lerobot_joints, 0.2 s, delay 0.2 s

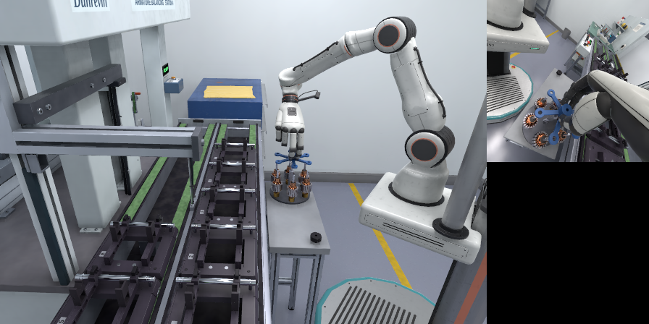R joints 6 23 100 -121 -100 71, 507 46 970, 0 0 -100, -56 83 0, 24, tips 22 45 175, 34 89 177, 9 90 177, -14 60 79, -31 59 73. Torso joints 523. Base. Camera -21 1088 1494, 54 -72 -44, -80 -60 1
{"j1.pos": 5.5, "j2.pos": 23.1, "j3.pos": 100.0, "j4.pos": -121.4, "j5.pos": -100.2, "j6.pos": 71.1, "grip.pos": 17, "thumb_x.pos": 21.6, "thumb_y.pos": 44.8, "thumb_z.pos": 175.4, "index_x.pos": 34.3, "index_y.pos": 89.2, "index_z.pos": 177.3, "middle_x.pos": 8.6, "middle_y.pos": 90.3, "middle_z.pos": 177.4, "ring_x.pos": -14.1, "ring_y.pos": 60.2, "ring_z.pos": 79.4, "little_x.pos": -31.1, "little_y.pos": 59.3, "little_z.pos": 72.6, "t1.pos": 523.3, "forward.pos": 0.0, "left.pos": 0.0, "turn_left.pos": 0.0}

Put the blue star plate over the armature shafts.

{"j1.pos": 5.8, "j2.pos": 24.8, "j3.pos": 99.6, "j4.pos": -121.1, "j5.pos": -100.5, "j6.pos": 69.6, "grip.pos": 7, "thumb_x.pos": 24.1, "thumb_y.pos": 74.9, "thumb_z.pos": 164.4, "index_x.pos": 31.8, "index_y.pos": 74.2, "index_z.pos": 172.1, "middle_x.pos": 8.1, "middle_y.pos": 74.3, "middle_z.pos": 170.4, "ring_x.pos": -14.3, "ring_y.pos": 60.6, "ring_z.pos": 79.0, "little_x.pos": -30.5, "little_y.pos": 59.2, "little_z.pos": 72.7, "t1.pos": 523.3, "forward.pos": 0.0, "left.pos": -0.1, "turn_left.pos": 0.0}
